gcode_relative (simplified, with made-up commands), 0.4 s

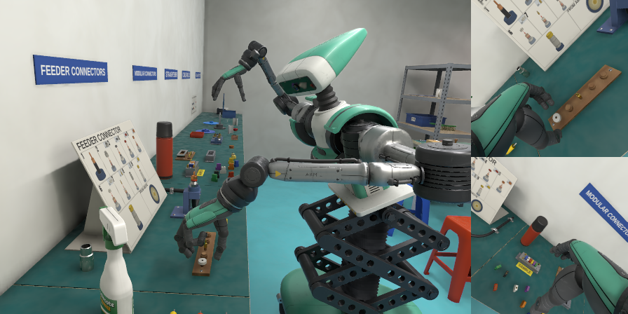R 465 -305 988, 0 1 -100, 100 0 0, 96, tips 15 -12 123, 21 106 124, 4 106 125, -13 107 122, -28 104 102. L 534 403 707, 0 0 -100, -97 26 1, 46, tips 15 -16 124, 24 -77 125, 7 -77 125, -10 -41 66, -21 -39 59. Camera 519 1041 1075, -7 -97 -24, -100 6 5

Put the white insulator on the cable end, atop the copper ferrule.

T2 G91 G1 X0.9 Y0.4 Z-15.0 A0.0 B0.0 C0.0 S32.4
T2 M100 (thumb) 0.0 -5.4 0.0
T2 M100 (index) 0.0 6.9 0.0
T2 M100 (middle) 0.0 6.9 0.0
